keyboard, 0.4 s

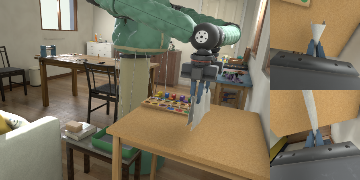R 220 211 648, 0 100 0, 87 0 -49, 10. L 296 211 783, 0 100 0, 87 0 -49, 9. Base. Camera 1151, 1 28 96, 100 -5 0

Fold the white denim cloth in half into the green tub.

R> a1 r1 w1 x4 L> a1 r1 w1 x4 B -87 -75 0.0
